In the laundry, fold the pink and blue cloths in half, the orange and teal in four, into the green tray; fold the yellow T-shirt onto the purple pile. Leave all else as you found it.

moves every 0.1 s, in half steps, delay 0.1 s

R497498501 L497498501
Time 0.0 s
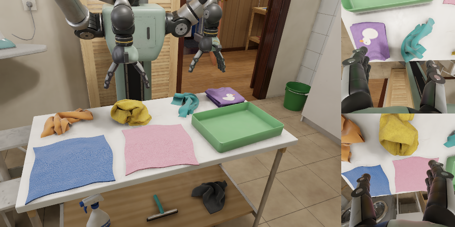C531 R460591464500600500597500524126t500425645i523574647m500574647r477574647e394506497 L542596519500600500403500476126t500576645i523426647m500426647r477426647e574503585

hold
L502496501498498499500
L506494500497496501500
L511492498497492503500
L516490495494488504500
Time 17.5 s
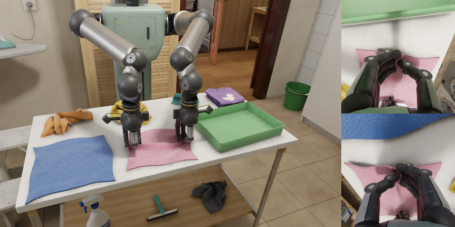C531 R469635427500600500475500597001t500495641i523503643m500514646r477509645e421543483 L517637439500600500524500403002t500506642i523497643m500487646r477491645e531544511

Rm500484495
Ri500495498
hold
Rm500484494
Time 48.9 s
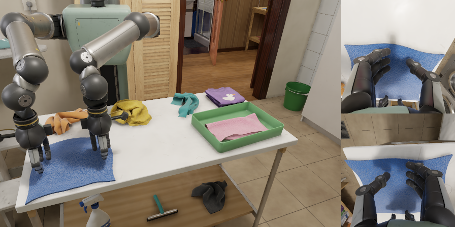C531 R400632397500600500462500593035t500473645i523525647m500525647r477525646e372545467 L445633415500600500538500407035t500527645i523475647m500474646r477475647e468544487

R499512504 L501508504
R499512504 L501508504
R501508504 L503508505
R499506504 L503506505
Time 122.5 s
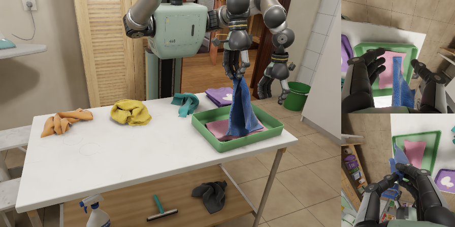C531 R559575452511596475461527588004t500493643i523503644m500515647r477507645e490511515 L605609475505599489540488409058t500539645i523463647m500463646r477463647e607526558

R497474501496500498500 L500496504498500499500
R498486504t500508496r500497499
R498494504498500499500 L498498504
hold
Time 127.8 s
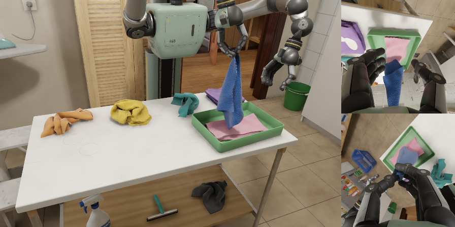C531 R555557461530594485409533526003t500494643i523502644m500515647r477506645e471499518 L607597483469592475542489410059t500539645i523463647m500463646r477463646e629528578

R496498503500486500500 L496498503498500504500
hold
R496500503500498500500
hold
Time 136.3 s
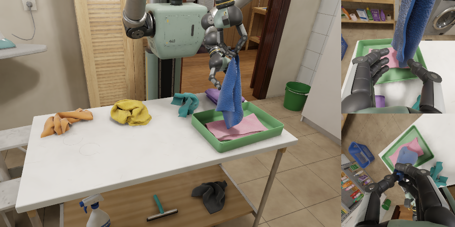C531 R555557461531594488407533517003t500494642i523502644m500515648r477506645e471499517 L558600481520558421403501476041t500530645i523472647m500472647r477472647e595510562

L507504483
L507504483e503508495
L509502482
L509500482
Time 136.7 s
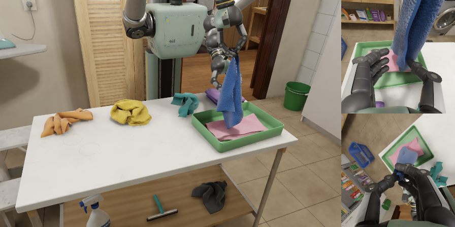C531 R555557461531594488407533517003t500494642i523502644m500515648r477506645e471499517 L559601477520558421403501476041t500530645i523472647m500472647r477472647e596511561

L509500487
L506500492
L504498497
hold
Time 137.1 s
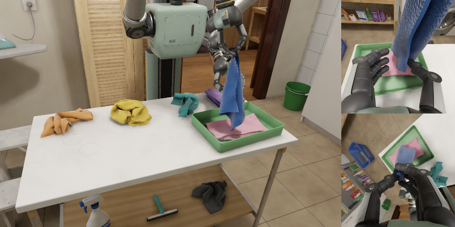C531 R555557461531594488407533517003t500494642i523502644m500515648r477506645e471499517 L561602473520558421403501476041t500530645i523472647m500472647r477472647e597513560

L499498502
hold
hold
hold
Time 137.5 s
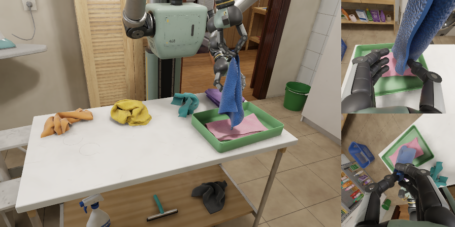C531 R555557461531594488407533517003t500494642i523502644m500515648r477506645e471499517 L562602473520558421403500476041t500530645i523472647m500472647r477472647e598513560

hold
hold
hold
hold
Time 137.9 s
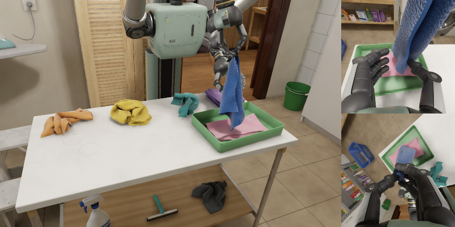C531 R555557461531594488407533517003t500494642i523502644m500515648r477506645e471499517 L562602473520558421403501476041t500530645i523472647m500472647r477472647e598513560

hold
hold
hold
hold
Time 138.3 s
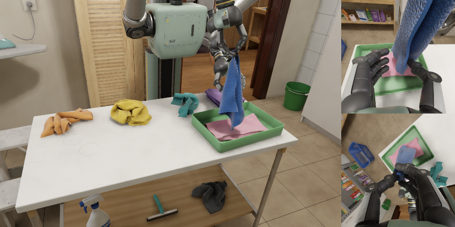C531 R555557461531594488407533517003t500494642i523502644m500515648r477506645e471499517 L561602473520558421403501476041t500530645i523472647m500472647r477472647e598513560

hold
hold
hold
hold
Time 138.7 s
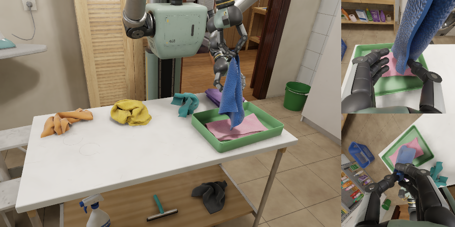C531 R555557461531594488407533517003t500494642i523502644m500515648r477506645e471499517 L561602473520558421403501476041t500530645i523472647m500472647r477472647e598513560

L499498502t500499500i500501500
L500498500t500496499i500503499m500502499r500502499
L498498499t500498500i500502500m500501500r500502500
L498500499t500496500i500505500m500505500r500505500
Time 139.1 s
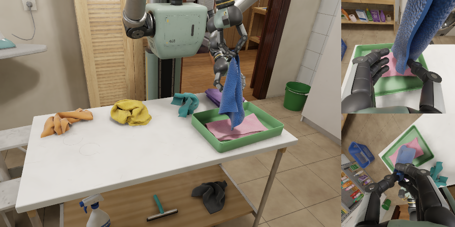C531 R555557461531594488407533517003t500494642i523502644m500515648r477506645e471499517 L562602473520558421403501476040t500529645i523473647m500472646r477472646e598513560

L498500499t500496500
L499498497t500495500i500505500m500505500r500505500
Lt500495500i500505500m500505500r500505500
L498498499t500495500i500505500m500505500r500505500
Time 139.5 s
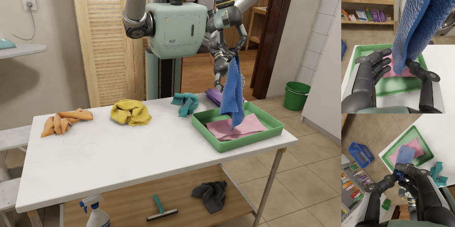C531 R555557461531594488407533517003t500494642i523502644m500515648r477506645e471499517 L561602472520558421403501476031t500525645i523477647m500477646r477477646e597513560

Lt500495500i500504500m500505500r500505500
L500498500t500498500i500501500m500501500r500501500
L500498500t500493498i500504499m500503499r500503499
Lt500489496i500507498m500506498r500506498
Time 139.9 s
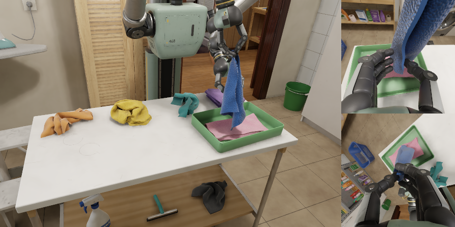C531 R555557461531594488407533517003t500494642i523502644m500515648r477506645e471499517 L561602471520558421403501476021t500520645i523482647m500482646r477482646e597513560

Lt500488496i500507498
L499498502i500505499m500505499r500505499
Lt500494498i500504499m500504499r500504499
hold
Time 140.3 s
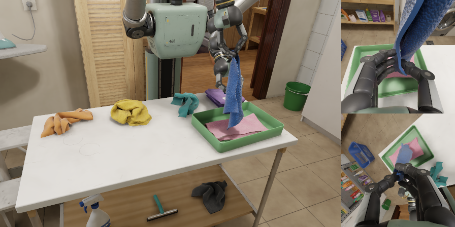C531 R555557461531594488407533517003t500494642i523502644m500515648r477506645e471499517 L561602471520558421403501476006t500510641i523488645m500486645r477487645e597513560

L499500502t500496499i500503500m500504500r500503500
hold
L499498502t500496499i500503499m500505499r500502500
Lt500495499i500503499r500502500
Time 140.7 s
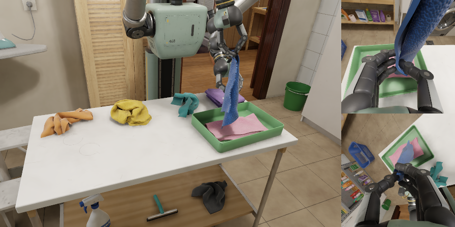C531 R555557461531594488407533517003t500494642i523502644m500515648r477506645e471499517 L561602471520558421403501476003t500508641i523491645m500487646r477491644e597514560

Li500503499m500505498
Lt500495498m500506498r500502500
Lt500495498i500503500
Lm500507498r500502500
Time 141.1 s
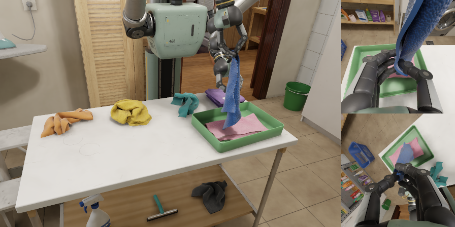C531 R555557461531594488407533517003t500494642i523502644m500515648r477506645e471499517 L561602471520558421403501476003t500507642i523492645m500487646r477492644e597514560

Lt500494498i500504499
hold
hold
Lm500508498r500501500
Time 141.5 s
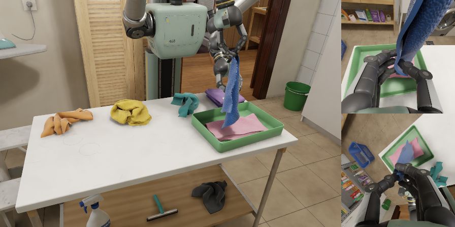C531 R555557461531594488407533517003t500494642i523502644m500515648r477506645e471499517 L561602471520558421403501476003t500507642i523493645m500487646r477494645e597514560

Li500504499
Lt500493498
Lt500493497r500501500
Lm500509497
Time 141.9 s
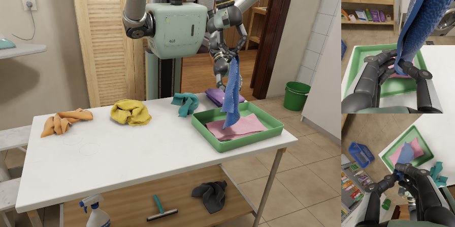C531 R555557461531594488407533517003t500494642i523502644m500515648r477506645e471499517 L561602471520558421403501476003t500507643i523493645m500487647r477495645e597514560

Lt500492496i500504498r500502499
hold
hold
hold
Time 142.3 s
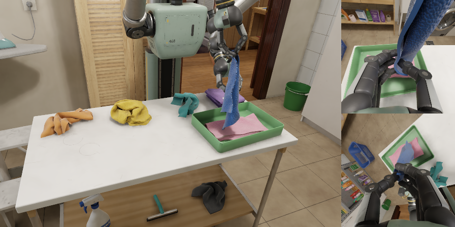C531 R555557461531594488407533517003t500494642i523502644m500515648r477506645e471499517 L561602471520558421403501476002t500507643i523494645m500487647r477496644e597514560

hold
hold
hold
hold
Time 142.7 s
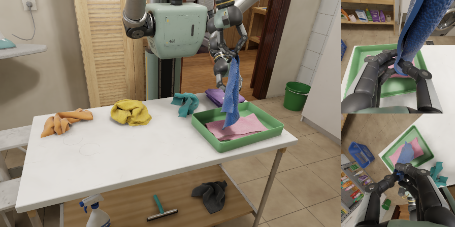C531 R555557461531594488407533517003t500494642i523502644m500515648r477506645e471499517 L561602471520558421403501476002t500507643i523494645m500487647r477496644e597514560

hold
hold
hold
hold
R498496504497494501500 L504492505501502498500
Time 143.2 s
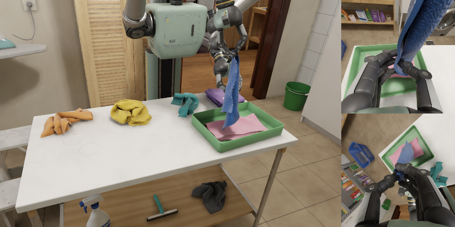C531 R555557461531594488407533517003t500494642i523502644m500515648r477506645e471499517 L561602471520558421403501476002t500507643i523494645m500487647r477496644e597514560

R496492503495486502500 L510486510505502496500
R496488503490480502500 L516480513508504493500
R495488504486476504500 L518474517509506491500
R494490503486474504500 L520472518512508491500
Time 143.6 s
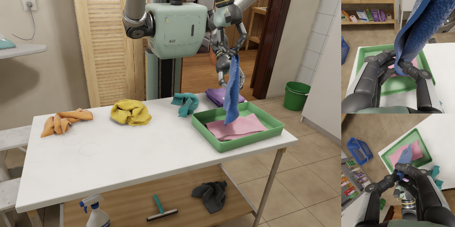C531 R554555461531594486406532505003t500494642i523502644m500515648r477506645e470498518 L564599473520560423402505479002t500507643i523494645m500487647r477496644e599511562

R495492504488472505500 L522474519513508489500
R494492503488472505500 L521474516512506491500
R494494503486472504500 L520474513512506491500
R491496504486474504500 L519474515512506491500
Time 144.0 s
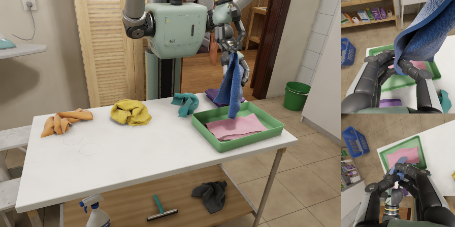C531 R553554461531594484406528482003t500494642i523502644m500515648r477506645e469496521 L569593476521565427402514485002t500507643i523494645m500487647r477497644e602507568

R493496505486472504500e493498501 L519474515513506489500
R494496508488472505500e494500499 L519474515512508491500
R493500505488474505500 L520474513512508491500
R493500505486476506500 L520474513512508491500
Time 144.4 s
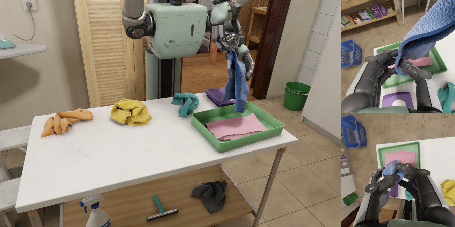C531 R552553462531593481411522460003t500495642i523502644m500515648r477506645e466494522 L573588479522570433403523492002t500507643i523494645m500487647r477497644e604504573

R492502507485476508500e496502498 L517476514512510491500e502486522
R492504507484476509500m500489496e497502496 L517476514514510491500
R491510509485476510500 L520474513514512491500
R491512509485476510500e496498500 L518476512514512491500
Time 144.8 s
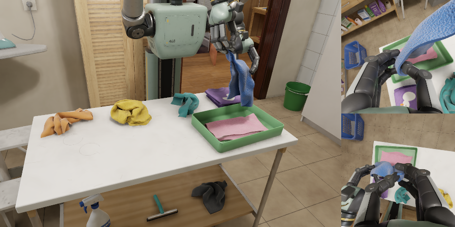C531 R550555463529592476419510442003t500495642i523502644m500515648r477506645e464494522 L578583482523575438405530502002t500507643i523495645m500487647r477497644e605500578

R493512510484476509500e492504494 L518476512514510491500
R491514509484476509500e490504497 L517476511514510491500
R491514509484476509500 L515478510514512491500
R491514509484476509500 L513478509511510492500
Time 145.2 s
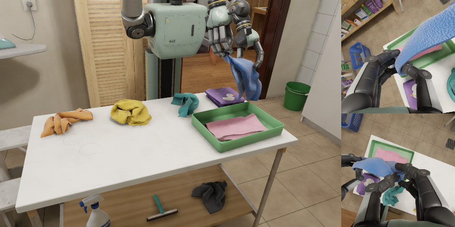C531 R548558464527591470431497428003t500495642i523502644m500515648r477506645e461493523 L582579484523580444408536513002t500507643i523496644m500487647r477497644e605498582

R493514510485476510500e495500497 L511478508511510492500
R494514511486478513500e500506491 L510480507510510494500
R493516510485478515500 L510480507509510496500
R494516508485478515500 L510480507508510498500
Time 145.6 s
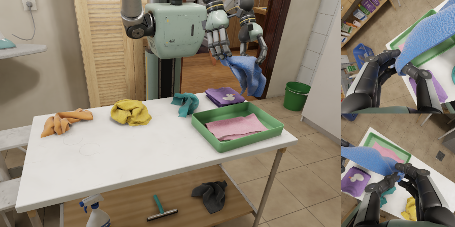C531 R547561466525590464446482418003t500495642i523502644m500515648r477505645e460493523 L584574485523583449411539524002t500507643i523496644m500487647r477497644e604496584

R493516510485478515500 L507482508508510498500
R493518510485480515500 L507482508507510495500i500501500
R491518509485480515500 L506482506507510495500
R492516507488484514500 L504486505506508497500
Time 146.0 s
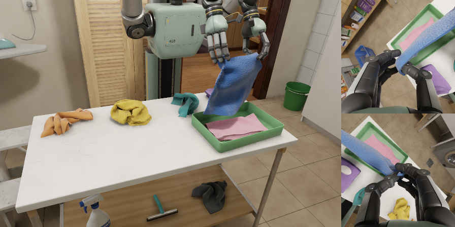C531 R546565467522588458460469413003t500495642i523502644m500515648r477505645e461492525 L586571486521585452414539532002t500507643i523497644m500487647r477497644e604494586

R493512505493488510500 L505490503505504498500
R495506502495494504500 L505494503503502499500t500491496
hold
R493500501499500502500
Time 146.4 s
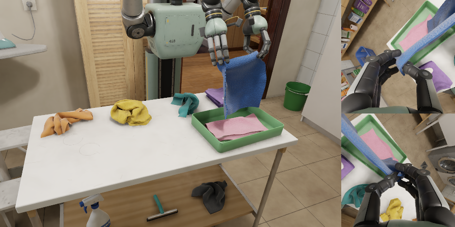C531 R546568468521587454471461413003t500495642i523502644m500515648r477505644e462491526 L586569486520587455416539538003t500509644i523498644m500489647r477497644e603494586

hold
hold
R494498499
hold
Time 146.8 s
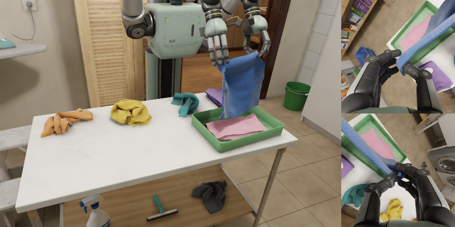C531 R546568468520587454472461413003t500495642i523502644m500515648r477505644e462491526 L586569486520587455416539538003t500509644i523498644m500489647r477497644e603494587

hold
hold
hold
hold
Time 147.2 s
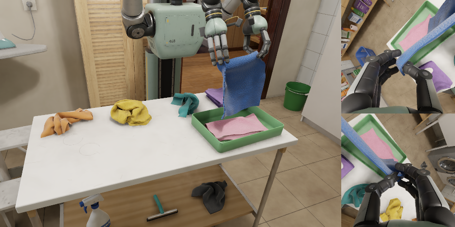C531 R546568468520587454472461413003t500495642i523502644m500515648r477505644e462491526 L586569486520587455416539538003t500509644i523498644m500489647r477497644e603494587

hold
hold
hold
hold
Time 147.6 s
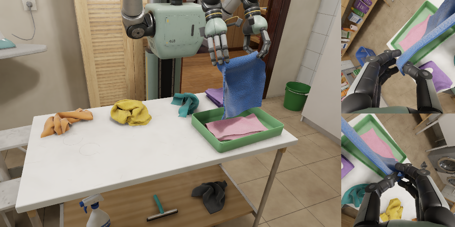C531 R546568468520587454472461413003t500495642i523502644m500515648r477505644e462491526 L586569486520587455416539538003t500509644i523498644m500489647r477497644e603494587

hold
hold
hold
hold
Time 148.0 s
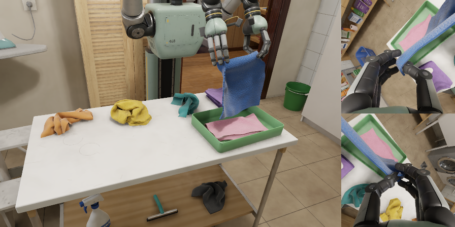C531 R546568468520587454472461413003t500495642i523502644m500515648r477505644e462491526 L586569486520587455416539538003t500509644i523498644m500489647r477497644e603494587

hold
hold
hold
hold
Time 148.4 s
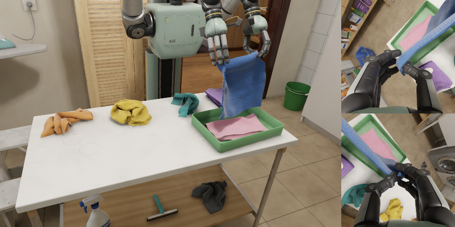C531 R546568468520587454472461413003t500495642i523502644m500515648r477505644e462491526 L586569486520587455416539538003t500509644i523498644m500489647r477497644e603494587

hold
hold
hold
hold
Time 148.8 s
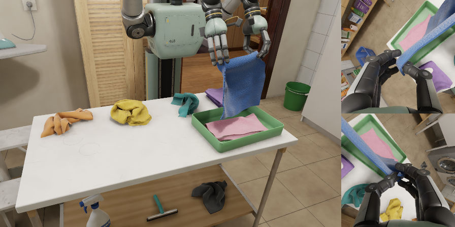C531 R546568468520587454472461413003t500495642i523502644m500515648r477505644e462491526 L586569486520587455416539538003t500509644i523498644m500489647r477497644e603494587

hold
hold
hold
hold
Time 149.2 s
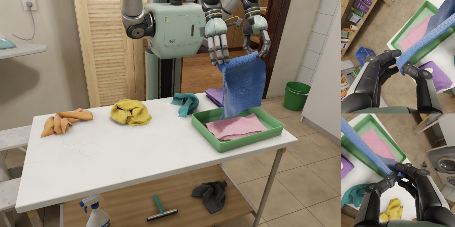C531 R546568468520587454472461413003t500495642i523502644m500515648r477505644e462491526 L586569486520587455416539538003t500509644i523498644m500489647r477497644e603494587

hold
hold
hold
hold
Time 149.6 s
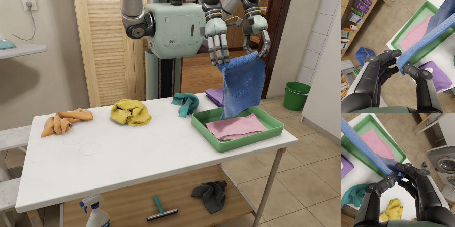C531 R546568468520587454472461413003t500495642i523502644m500515648r477505644e462491526 L586569486520587455416539538003t500509644i523498644m500489647r477497644e603494587

R497498485 L507498490
R503498470 L512498473
R506500455 L516498457
R509500446 L518498446
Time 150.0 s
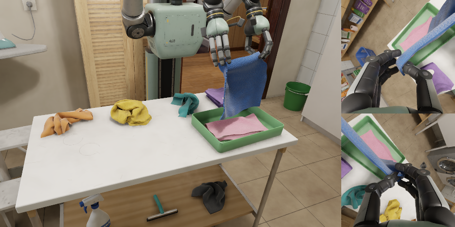C531 R547567464520587454472461413003t500495642i523502644m500515648r477505644e463491525 L587569482520587455416539538003t500509644i523498644m500489647r477497644e602494584

R509498446 L518498446
R507496449 L517496452
R508496455 L515496456
R509498457 L513496459
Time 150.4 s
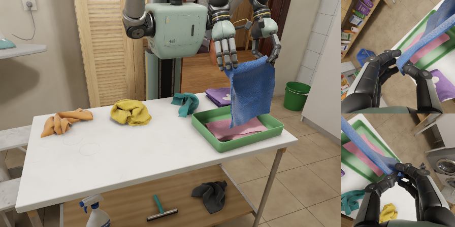C531 R550567452520587455472461412003t500495642i523502644m500515648r477505644e469495522 L590569470520587455416539538003t500509644i523498644m500489647r477497644e598497576

R509502462 L514500465
R507504465 L515504467
R507510470 L513512471
R508518472 L514516474
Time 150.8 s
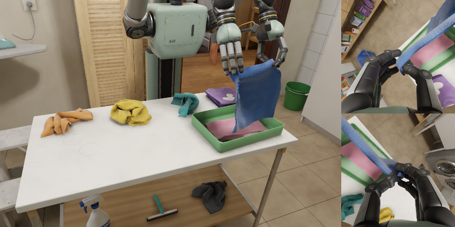C531 R553568444520587455472461412003t500495642i523502644m500515648r477505644e475498520 L593569462520587455416539538003t500509644i523498644m500489647r477497644e594501570

R507522479 L515520481
R503524486 L511522488
R498524495 L506524497
R495524502 L503524504
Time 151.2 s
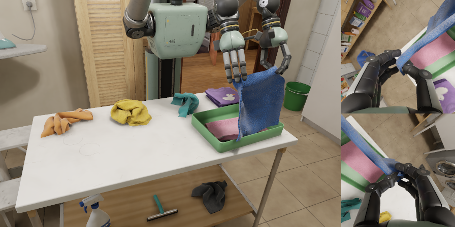C531 R555573440520587455472461412003t500495642i523502644m500515648r477505644e478502517 L595574458520587455416539538003t500509644i523498644m500489647r477497644e593504566

R493524505 L501524507
R492524507 L500524509
R492524507 L500524509
R491524509502500501500 L499524511
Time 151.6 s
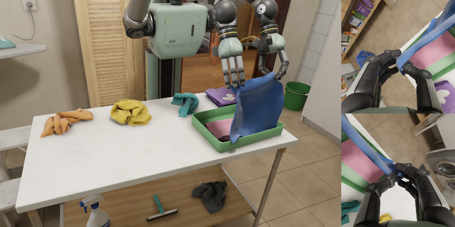C531 R555578441520587454472460413003t500495642i523502644m500515648r477505644e477503515 L594580459520587455416539538003t500509644i523498644m500489647r477497644e595506565

R488524514 L496524516502498501500
R485522519504502502500 L496522520
R483522523504502502500 L493520526504498502500
R484522525504500502500 L492520528
